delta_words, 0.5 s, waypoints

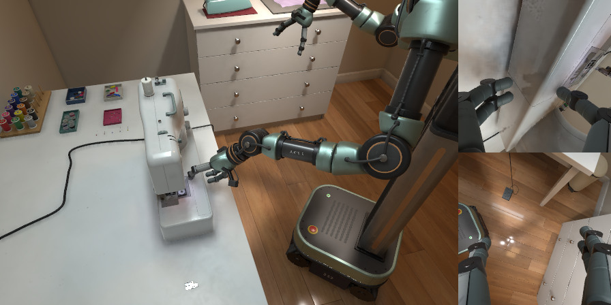R 257 596 1268, -43 90 -7, -61 -23 76, 126, tips 0 -75 146, 12 74 147, -12 74 147. L -91 730 612, -69 72 7, -66 -59 -46, 60, tips 0 40 138, 12 -38 139, -12 -38 139. Camera 1540, 0 71 70, 100 0 0

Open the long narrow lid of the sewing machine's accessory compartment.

R right 0 L right 8 down 7 away 2 tipaway 0 close 11t500499500i500500500m500500500
